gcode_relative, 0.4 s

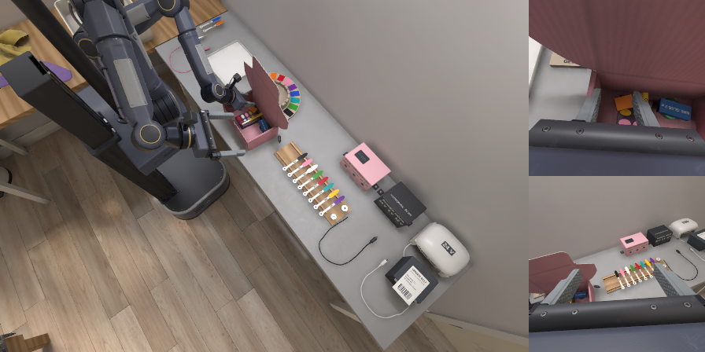R 155 -492 428, 81 -37 -45, -43 -90 -3, 110. L 416 -232 83, 68 -12 -72, -17 -98 0, 47. Base. Camera -30 -807 1063, 24 25 -94, 73 -68 0

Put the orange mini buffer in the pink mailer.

T2 G91 G1 X4.0 Y45.0 Z-0.2 A0.0 B0.0 C1.9 S47.2
